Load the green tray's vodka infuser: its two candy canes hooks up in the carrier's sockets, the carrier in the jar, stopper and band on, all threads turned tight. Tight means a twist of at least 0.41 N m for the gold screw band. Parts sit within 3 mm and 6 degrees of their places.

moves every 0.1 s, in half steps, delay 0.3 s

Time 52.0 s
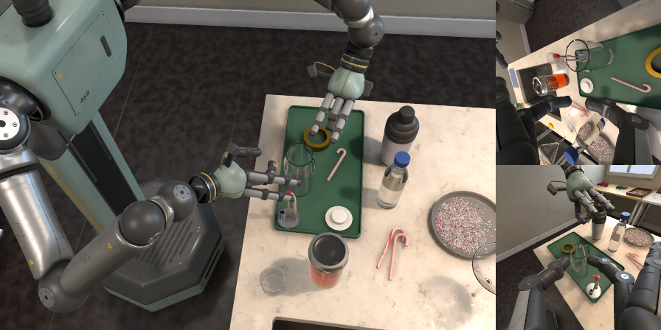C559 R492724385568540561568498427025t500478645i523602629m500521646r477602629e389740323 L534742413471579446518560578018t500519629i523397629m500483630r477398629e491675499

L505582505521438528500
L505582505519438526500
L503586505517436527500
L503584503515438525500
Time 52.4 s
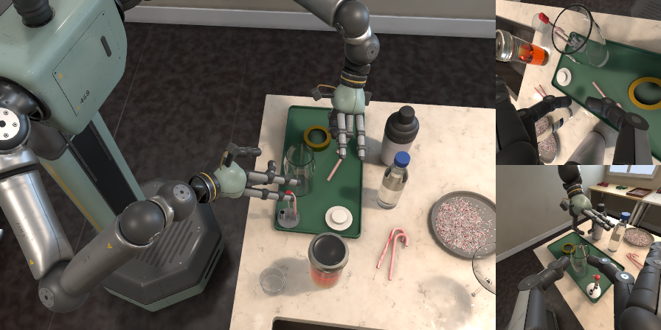C559 R492724385568540561568498427025t500478645i523602629m500521646r477602629e389740323 L537760415479583449467543584018t500519629i523397629m500483630r477398629e492687500

L501578504514444521500
L500562502510456516500
L499540502507470511500
L498520500503484505500
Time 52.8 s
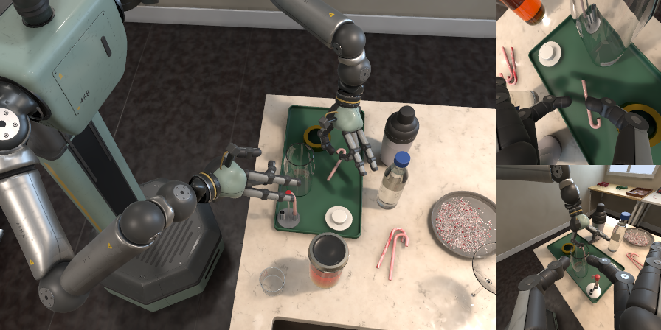C559 R492724385568541561568498427025t500478645i523602629m500521646r477602629e389740323 L538778416486586451426524563018t500519629i523397629m500483630r477398629e492699500

hold
hold
hold
hold
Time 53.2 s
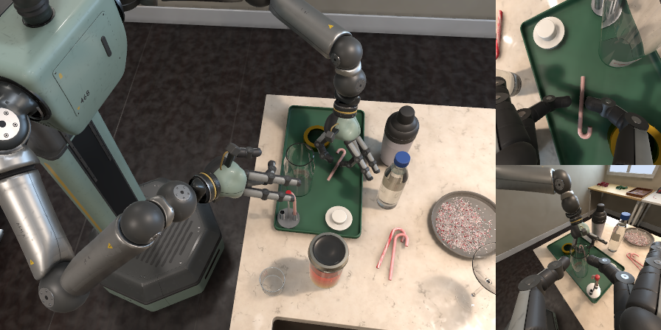C559 R492724385568540562568498427025t500478645i523602629m500521646r477602629e389740323 L538785416488587452416517552018t500519629i523397629m500483630r477398629e492703500

hold
L497502503
L499506502
L499508502
L498508500
L498510500
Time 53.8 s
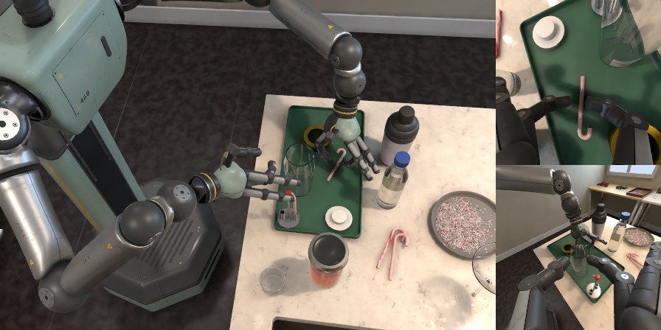C559 R492724385568540562568498427025t500478645i523602629m500521646r477602629e389740323 L539785416488587452417518552018t500519629i523397629m500483630r477398629e492704500

L498508500
L498508500
L499508502
L497508503
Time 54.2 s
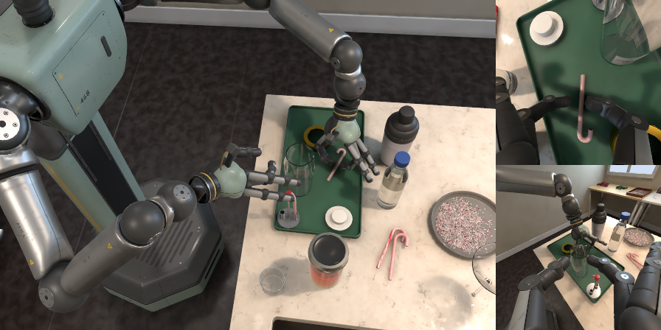C559 R492724385568540562568498427025t500478645i523602629m500521646r477602629e389740323 L539788416488587452417518552018t500519629i523397629m500483630r477398629e492705499

L496508501
L496508501
L498510500
L499510502
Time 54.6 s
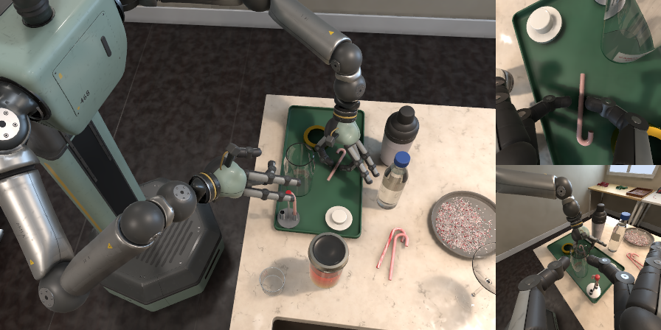C559 R492724385568540562568498427025t500478645i523602629m500521646r477602629e389740323 L539790416488587452417518553018t500519629i523397629m500483630r477398629e492706498

L496508501
L498498500
hold
hold
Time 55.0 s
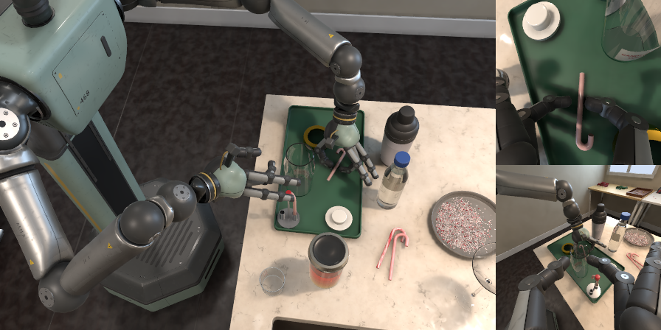C559 R492724385568540562568498427025t500478645i523602629m500521646r477602629e389740323 L539792416488587452417518553017t500518628i523397629m500483630r477398629e491707498

hold
L497498503
hold
Lt500498500m500502500
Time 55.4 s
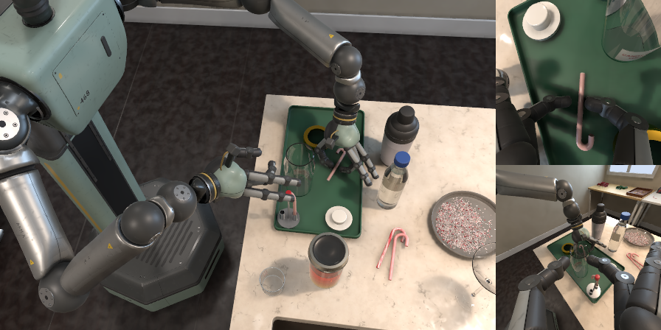C559 R492724385568540562568498427025t500478645i523602629m500521646r477602629e389740323 L539792416488587452417517553018t500518629i523397629m500483630r477398629e491707497

Lt500495500m500505500
hold
Lt500496500m500505500
Lt500497500m500505500
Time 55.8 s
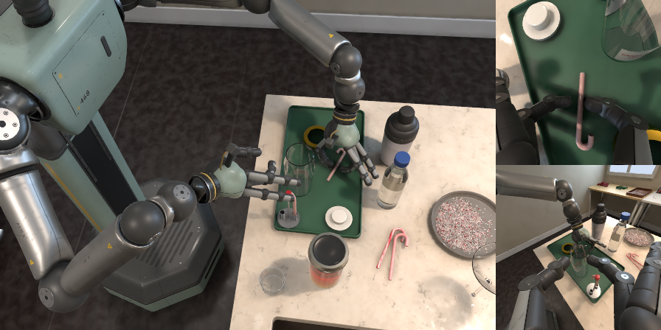C559 R492724385568540562568498427025t500478645i523602629m500521646r477602629e389740323 L539792416488587452417518552014t500517629i523397629m500485630r477398629e491707498

Lt500497500m500505500
Lt500497500m500505500
Lt500496500m500505500
Lt500498500m500501500
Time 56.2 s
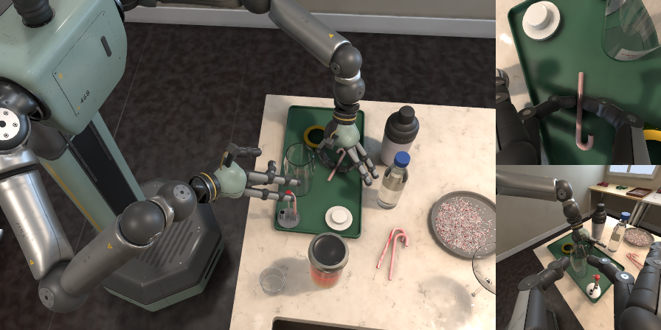C559 R492724385568540562568498427025t500478645i523602629m500521646r477602629e389740323 L539792416488587452417518552005t500513629i523397629m500490630r477398629e491707498

L498500500t500499498i500501501m500503497r500501501
Lt500498497i500506505m500506496r500506505
L496502501
Lt500497498i500506505r500506505
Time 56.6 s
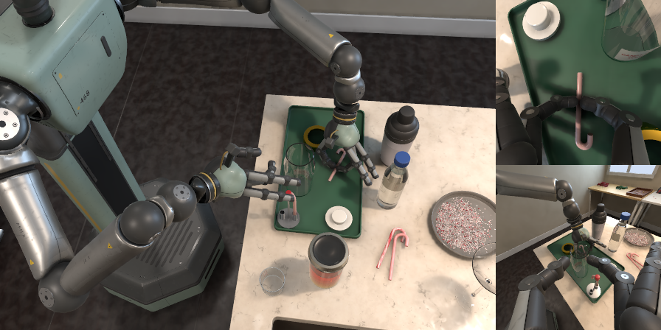C559 R492724385568540562568498427025t500478645i523602629m500521646r477602629e389740323 L539792416488587452417518552002t500511630i523398629m500492631r477398629e491707498

L497502503i500506505r500506505
Li500506505r500507505
Li500506504r500507505
Li500502502
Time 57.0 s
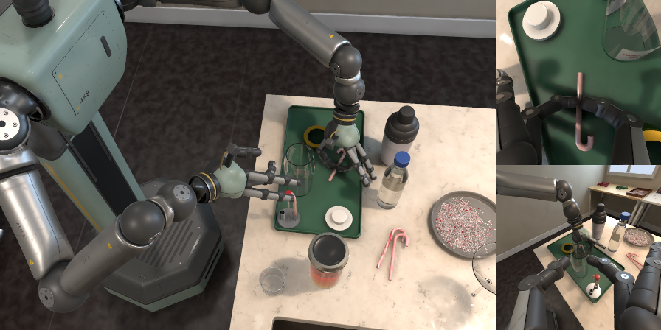C559 R492724385568540562568498427025t500478645i523602629m500521646r477602629e389740323 L539792416488587452417518552002t500512629i523404635m500492631r477404635e491707498

Li500501501r500505503
Li500503501r500503502
Li500502501
Li500500499r500502501
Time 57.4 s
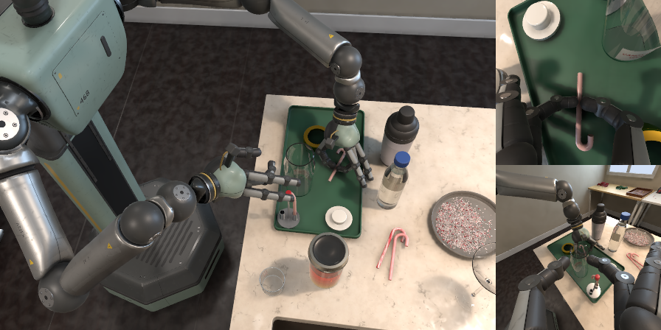C559 R492724385568540562568498427025t500478645i523602629m500521646r477602629e389740323 L539792416488587452417518552002t500512629i523409638m500492631r477412640e491707497

L497500503
L497498503
L497492503
L497476503r500502501
L498458500498506499500
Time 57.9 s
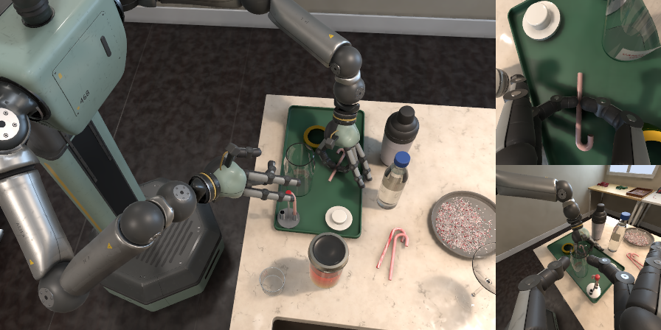C559 R492724385568540562568498427025t500478645i523602629m500521646r477602629e389740323 L539792416488587452417518552002t500512629i523414642m500492631r477415642e491707498

L496442499494526491500
L492428500487548483500
L493420498482560478500
L491416498480564476500
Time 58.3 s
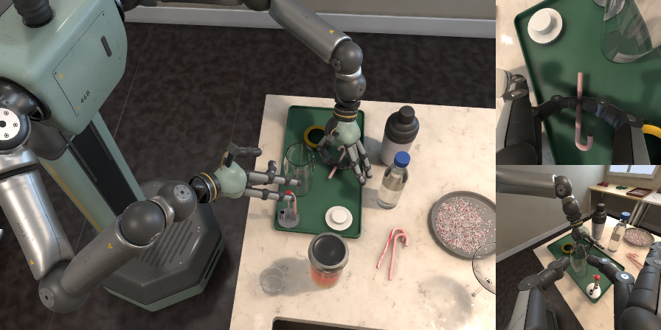C559 R492724385568540562568498427025t500478645i523602629m500521646r477602629e389740323 L539787416488587452418518554002t500512629i523414642m500492631r477416642e492705499

L491418498477564475500
L492420500477566473500
L491424498474564471500e495444479
L488424495472564472500
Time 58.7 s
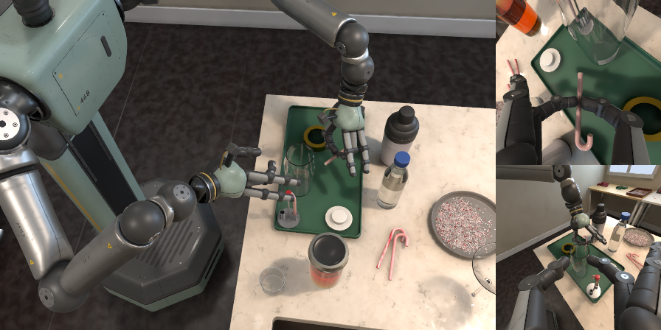C559 R492724385568540562568498427025t500478645i523602629m500521646r477602629e389740323 L538768415479582447456540580002t500512629i523414642m500492631r477417643e492692499

L484428496470564470500
L480434493468562471500
L474438488466562469500
L467446484463560468500
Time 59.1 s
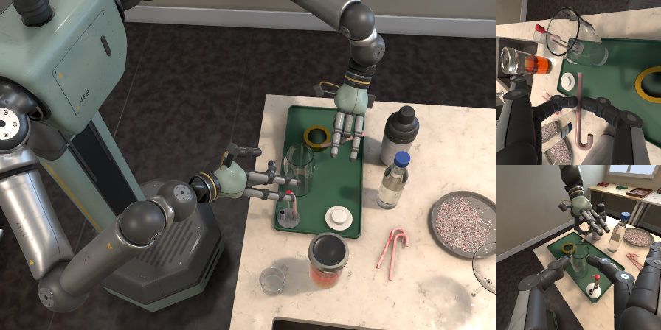C559 R492724385568540562568498427025t500478645i523602629m500521646r477602629e389740323 L537754414471578444501559581002t500512629i523414642m500492631r477417643e492683497

L458456482461558469500
L451466477459558467500
L446478472458556465500
L443490469456552466500
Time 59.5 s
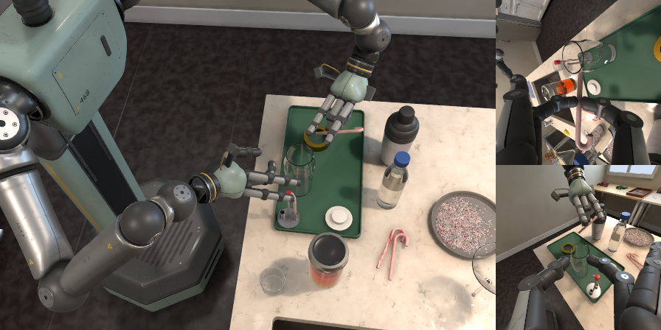C559 R492724385568540562568498427025t500478645i523602629m500521646r477602629e389740323 L531739411460570441553571547002t500512629i523414642m500492631r477417643e490674498

R500494502 L440496468454552466500
R503486505 L440498468452552467500
R509474510 L443498469452548467500
R512468514 L446500472452546465500
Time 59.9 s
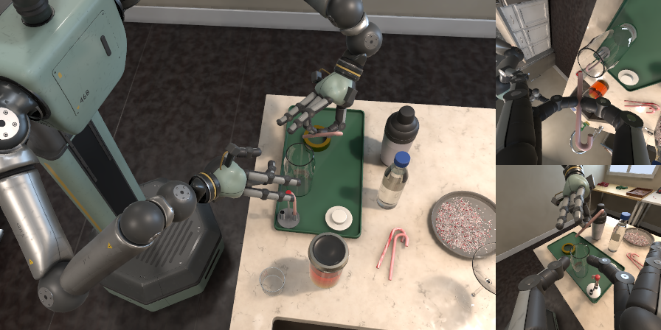C559 R492724385568540562568498427025t500478645i523602629m500521646r477602629e389740323 L519735404451562438580560496002t500512629i523414642m500492631r477417643e490675503

R512476514 L456500480450544465500
R509490510 L470500487453540469500
L483498492464528478500
L491498496476516485500
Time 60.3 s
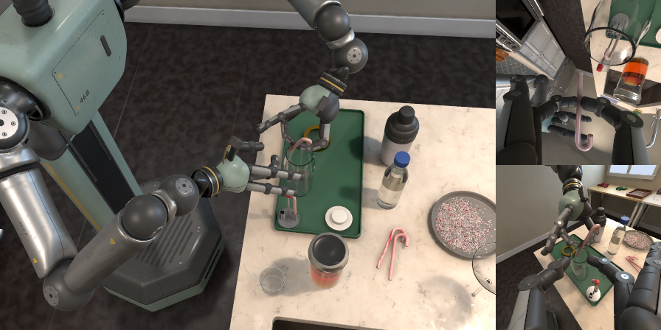C559 R494719387568540562568498427025t500478645i523602629m500521646r477602629e393737323 L508735398444554437583532454002t500512629i523414642m500492631r477417643e491677504

L496500501488508493500
L497500503498502499500
hold
L498498500
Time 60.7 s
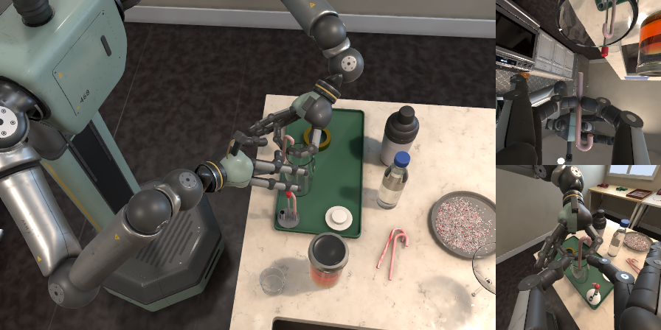C559 R496718388568541562568498427025t500478645i523602629m500521646r477602629e395736324 L504735396439547436573502431002t500512629i523414642m500492631r477417643e491679504

hold
hold
Lt500497499m500507496r500501500
R496496501
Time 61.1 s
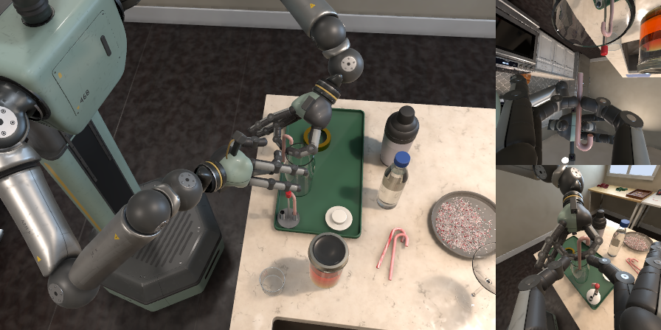C559 R496718388568540562568498427025t500478645i523602629m500521646r477602629e395736324 L504735396438547437572500431002t500512629i523414642m500492631r477417643e491679504

hold
R498498500
hold
hold
R499500502500500502500
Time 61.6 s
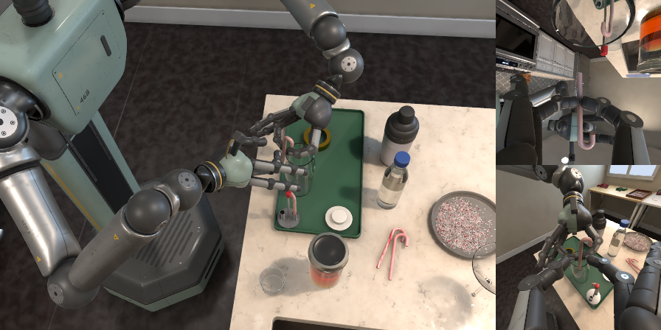C559 R496718388568540562568498427025t500478645i523602629m500521646r477602629e395736324 L504735396438547437572501431002t500512629i523414642m500493630r477418643e491679504

R503504505501502504500
R509508510503504505500
R514514515506506507500
R515514517505506505500
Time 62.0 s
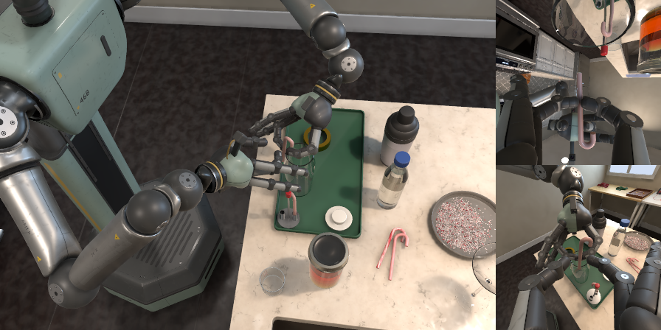C559 R496719388567541562568499427025t500478645i523602629m500521646r477602629e395736324 L504735396438547437572501431002t500512630i523414642m500493630r477418643e491679504

R515512517503504503500
R512508514
R511506512
R509506512
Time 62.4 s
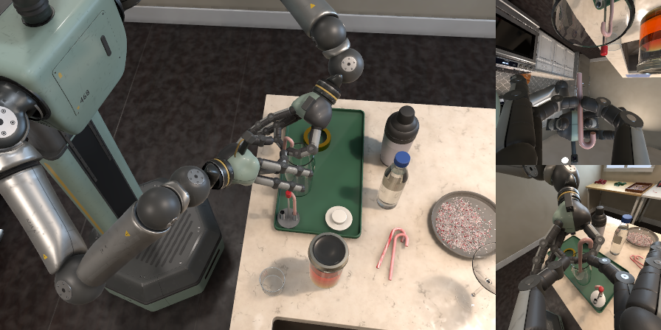C559 R500722391568542560565504424025t500478645i523602629m500521646r477602629e398738327 L504735396438547437572501431002t500512630i523414642m500493630r477418643e491679504

R504504509
R501500504
hold
R498498500
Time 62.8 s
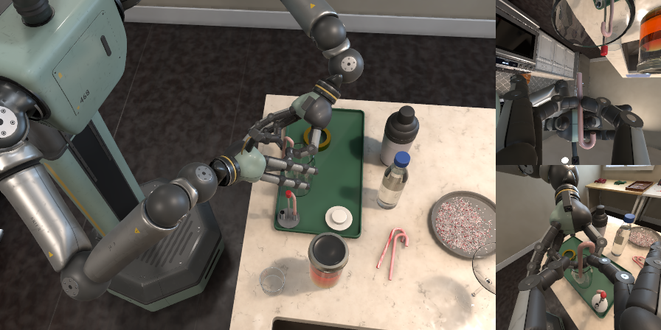C559 R502723393568542560565505424025t500478645i523602629m500521646r477602629e400738328 L504735396438547437572501431002t500512630i523414642m500493630r477418643e491679504

hold
Rt500501499
Rt500505499m500497500
R497498503t500506500m500496501
Rm500496500 Lt500496498m500505497
Rt500504500m500495500
Rt500505500m500494500
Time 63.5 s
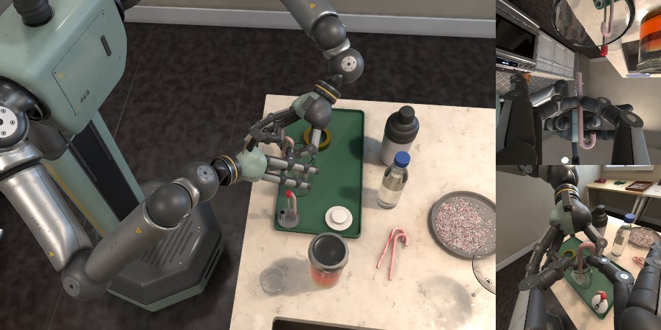C559 R503724394568542560565504424020t500481645i523602629m500519647r477602629e400738329 L504735396438547436572501431002t500512630i523414642m500493630r477418643e491679504

R498498500t500505500
Rt500505500m500495500
Rt500505500m500494500
Rt500505500m500499500
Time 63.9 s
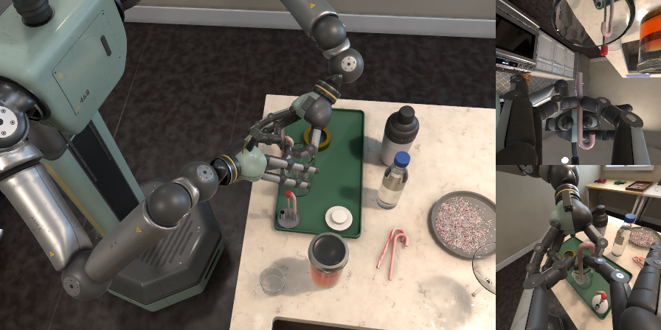C559 R503724394568542560565504424009t500486645i523602629m500513647r477602629e400738329 L504735396438547437572501431002t500512629i523414642m500493631r477418643e491679504

Rt500502499m500496498
Rt500504498i500499501m500491496r500499501
Rt500507496i500495504m500486493r500495504
Rt500508496i500493506m500486494r500493506
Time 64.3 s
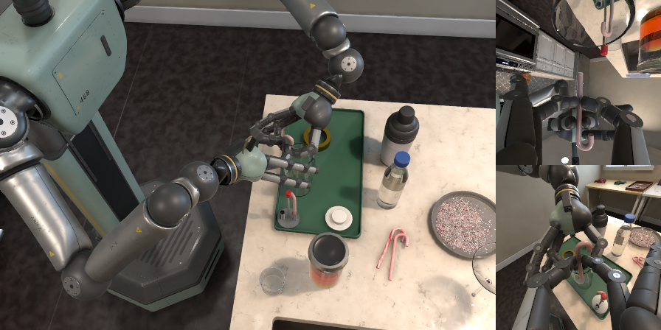C559 R503724394568542560565504424005t500489645i523602629m500512647r477602629e400738329 L504735396438547436572500431002t500512630i523414642m500493631r477418643e491679504

Ri500494505m500486494r500494505
Ri500494505r500494505
Ri500494505r500494505
Ri500494504r500494504
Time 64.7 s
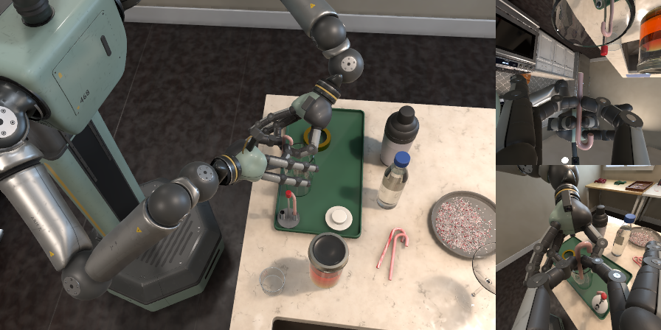C559 R503724394568542560565504424002t500490645i523597634m500510646r477597634e400738329 L504735396438547436572500431002t500512630i523414642m500493631r477418643e491679504

hold
Ri500496502r500496502
Ri500495503r500495503
Ri500495503r500495503 Li500495497
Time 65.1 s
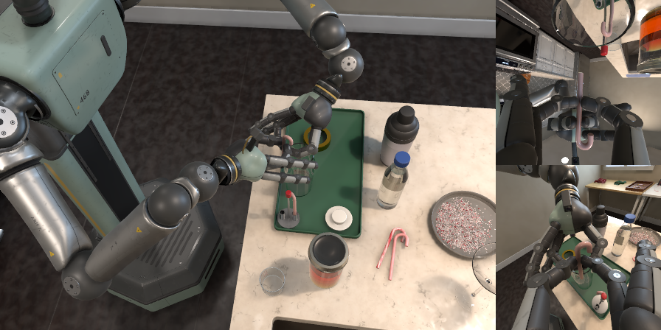C559 R503724394568542560565504424002t500490645i523589640m500510646r477589640e400738329 L504735396438547436572500431002t500512630i523414642m500493631r477418643e491679504

Ri500495503r500495503 Lt500498499i500497498m500502499
Lt500501500i500501500m500500501
Li500502501m500499500
Li500504502
Lt500502500m500498499
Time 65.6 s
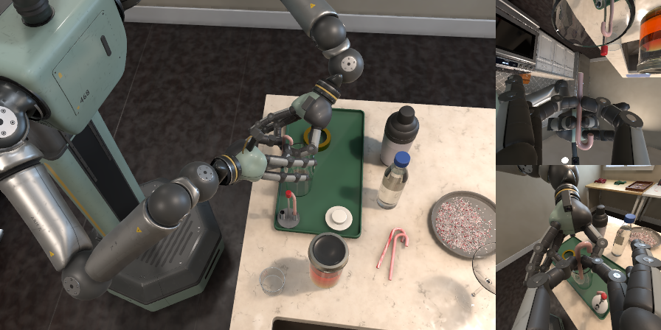C559 R503724394568542560565504424002t500490645i523583643m500510646r477583643e400738329 L504735396438547436572500431002t500512630i523413641m500493631r477418643e491679504

Lt500502500i500501501m500497500r500497499
Lt500505500i500497498m500493500r500494497
Lt500507499i500489492m500492500r500488493
Lt500505500i500489493r500487491
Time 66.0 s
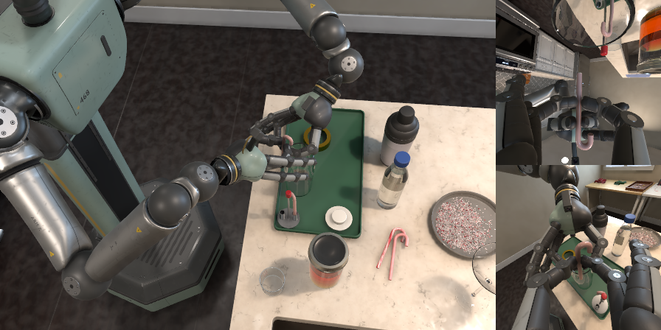C559 R503724394568542560565504424002t500490645i523582644m500510646r477582644e400738329 L504735396438547436572501431005t500514630i523416643m500491630r477417642e491679504

Li500487491r500489492
Li500491493r500492493
Li500494495
Lr500497497
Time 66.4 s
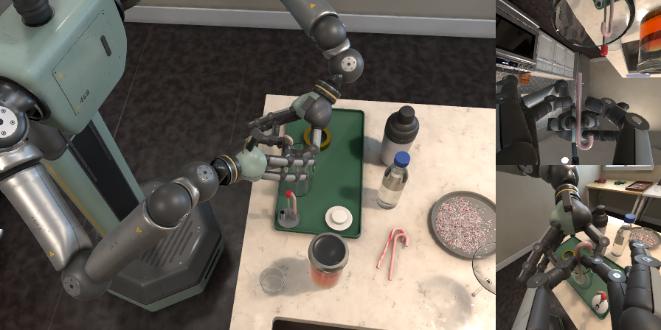C559 R503724394568542560565504424002t500490645i523582644m500510646r477582644e400738329 L504735396438547437572501431018t500519629i523404634m500483631r477403634e491679504

Lt500499500i500497497r500498498
hold
hold
R495500497 L501496504t500498500m500502500r500499500
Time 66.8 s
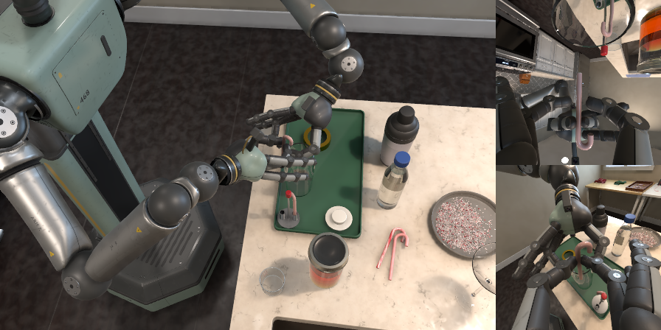C559 R503724394568542560565504424002t500490645i523582644m500510646r477582644e400738329 L504735396438547437572501431019t500520629i523398630m500483631r477398630e491679504

R490504494 L507490511t500495500m500505500
R480514485500504500500 L518482524502498500500t500495497i500498498m500508496r500502502
R471528474500512500500 L527474541506492499500t500499500i500497497m500501500r500501501
R471552474500526498500 L523476560516474496500t500498500m500501501
